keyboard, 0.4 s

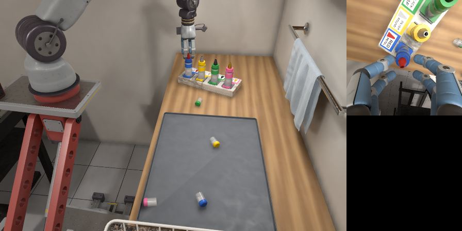R 64 580 1272, 2 100 2, 10 2 -100, 36, tips 18 -26 147, 18 26 146, -18 25 146, -18 -25 147. Base. Camera 739, -1 60 80, 100 1 0

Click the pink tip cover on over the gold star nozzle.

> a15 r43 s78 k2 j1 x1
